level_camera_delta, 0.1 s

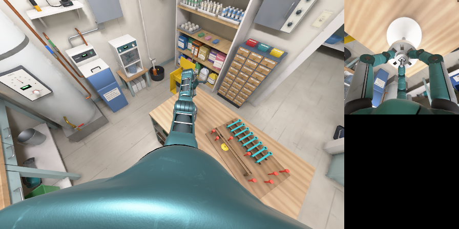R 136 663 607, 3 100 5, -55 6 -84, 38, tips 0 -27 152, 24 14 152, -24 14 152. Base. Head 8 58. Camera 1693, 0 85 53, 100 0 0

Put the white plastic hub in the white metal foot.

R500485500500500500506t500497500i502501501m497502500 B500500500
